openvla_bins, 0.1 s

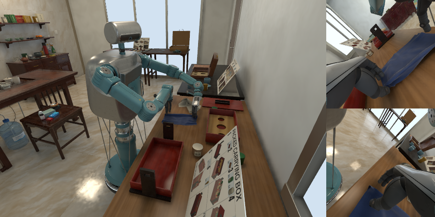R 35 23 1291, -2 95 32, 23 -31 92, 51, tips 15 14 124, 21 79 126, 4 79 126. L 232 47 1246, -1 95 32, 22 -31 93, 31, tips 15 -24 125, 21 -70 126, 4 -69 125. Base. Camera 664, -3 -88 -47

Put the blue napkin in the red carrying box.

132 124 122 130 143 135 134 128 128 128 128 128 128 128 128 128 130 119 128 128 128 128 81 128 128 128 128 128 128 128 128 128 128 128 128
